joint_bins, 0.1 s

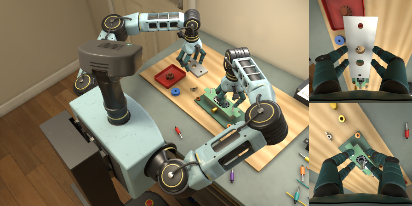R joints 116 22 -111 87 -64 81 100, 492 -63 141, -2 2 -100, -75 66 3, 27, tips 19 -22 131, 19 22 131, -19 21 131, -19 -21 131. L joints 109 37 -104 82 -75 90 38, 539 196 147, 0 0 -100, 100 -9 0, 52, tips 19 33 130, 19 -35 131, -19 -35 131, -19 33 131. Torso joints 661. Base. Camera -168 -531 1033, 37 56 -75, 77 -63 -9

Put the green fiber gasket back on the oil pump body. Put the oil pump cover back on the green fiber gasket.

129 134 125 135 127 124 142 65 128 128 128 128 128 128 128 128 128 128 128 128 127 119 130 126 129 127 136 86 128 128 128 128 128 128 128 128 128 128 128 128 128 128 128 128
